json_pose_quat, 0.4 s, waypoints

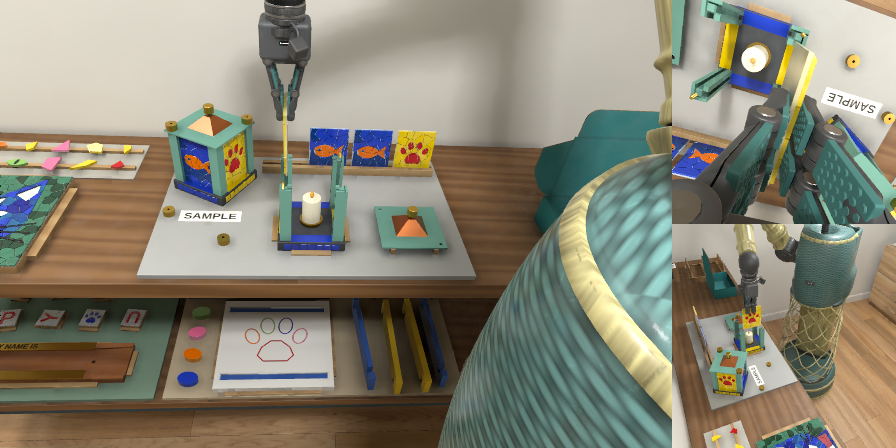R 703 -118 1141, 0 0 -100, 63 77 0, 6. Camera 102 356 1512, 53 -56 -64, -68 -73 7
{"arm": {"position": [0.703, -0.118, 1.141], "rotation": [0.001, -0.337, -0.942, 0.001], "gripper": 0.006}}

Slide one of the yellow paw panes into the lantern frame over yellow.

{"arm": {"position": [0.704, -0.119, 1.051], "rotation": [0.000, -0.341, -0.940, -0.004], "gripper": 0.000}}
